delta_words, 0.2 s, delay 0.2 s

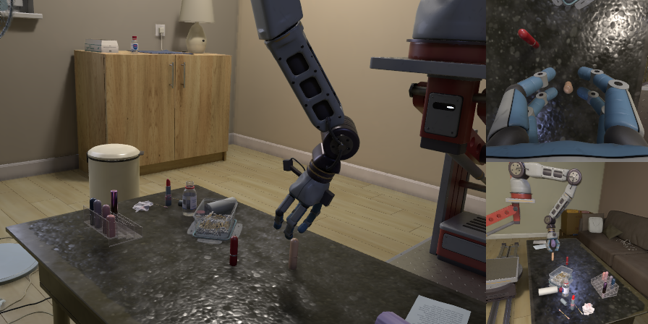R 131 423 1027, -32 91 26, 64 0 77, 33, tips 18 -25 147, 18 25 146, -18 25 146, -18 -25 146. Base. Camera 938, 1 26 97, 100 -5 0

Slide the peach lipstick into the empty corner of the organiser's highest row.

R down 28 away 2 tipaway 0 open 1t500500499i500500500m500500500r500500500
